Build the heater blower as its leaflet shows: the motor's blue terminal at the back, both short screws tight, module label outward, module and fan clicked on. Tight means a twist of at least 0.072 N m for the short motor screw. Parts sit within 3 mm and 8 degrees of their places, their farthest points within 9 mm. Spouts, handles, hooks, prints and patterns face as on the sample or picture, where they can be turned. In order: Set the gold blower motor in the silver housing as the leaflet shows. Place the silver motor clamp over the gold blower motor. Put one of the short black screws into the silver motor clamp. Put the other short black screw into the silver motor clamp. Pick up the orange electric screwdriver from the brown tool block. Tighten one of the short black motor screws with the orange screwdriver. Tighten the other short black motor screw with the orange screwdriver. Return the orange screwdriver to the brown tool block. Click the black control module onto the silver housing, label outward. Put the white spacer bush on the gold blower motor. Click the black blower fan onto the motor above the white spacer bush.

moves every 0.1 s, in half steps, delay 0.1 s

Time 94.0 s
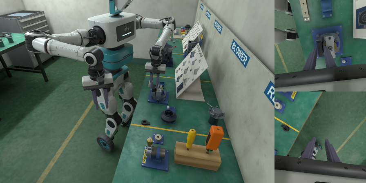C536 R458634399500600500403500476036e388561427 L530659481500600500598500480026e557570548

R534510518500494500500 L508460514500494500500
R543512523500492500500e535628471 L516456526500490500500
R554516529500490500500e560658473 L523458542500484500500
R578520538500486500500e590632476 L538462571500474500500
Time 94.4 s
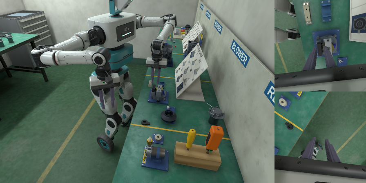C536 R466636404500600500404500471036e393577423 L533650485500600500599500485026e559566552

R595524548500482500500e601578477 L550468594500466500500
R604524553498482501500e598536479 L555472605500464500500
R602528553500482500500e590512482 L555474605503462501500
R599530551499482498500e586500486 L555474605503462501500
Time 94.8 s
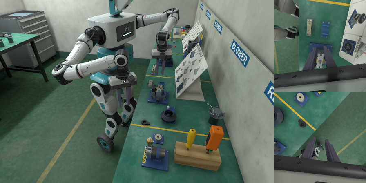C536 R486642414499600500409499459036e413597418 L543643505501600499599500510026e567559572

R599532551499482498500e586500493 L555476605503462501500
R597534551499482498500e590504500 L555474605503462501500
R597536551501482497500e591514508 L555474605503462501500
R596538550501482497500 L555474605502462499500
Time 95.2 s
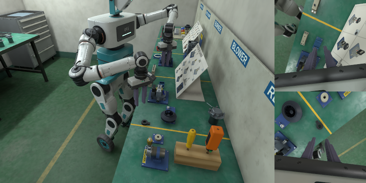C536 R508649425499600500415499447036e433598416 L555637528500600499592500539026e569556597

R596538550500482500500 L554474603502462499500
R596538550499482498500 L555474600502464499500e468510606
R596540550501482497500 L552476598503466501500e464512592
R593540547501482497500 L544478585503468501500
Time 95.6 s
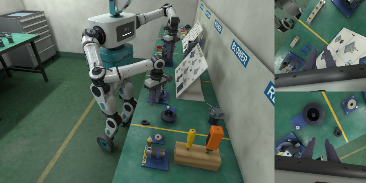C536 R529657436499600500423500436036e454602422 L567631550500600499578500563026e564558623

R585540544499484498500 L538482571502474499500
R571542537499486498500 L531486556502480499500
R559540529499490498500 L523490542502484499500
R544536520499492498500 L517494528502490499500
